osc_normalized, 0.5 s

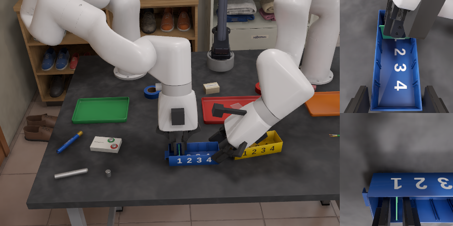R 510 -113 931, 25 3 -97, -11 99 1, 14. L 501 -7 919, 8 -70 -71, -99 -11 0, 62. Camera 1270 -36 1616, -79 -10 -60, -10 99 -4

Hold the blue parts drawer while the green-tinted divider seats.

[0.007, -0.080, 0.305, 0.002, -0.005, 0.002, 0.39, -0.004, 0.045, 0.067, 0.000, 0.000, 0.000, -0.62]
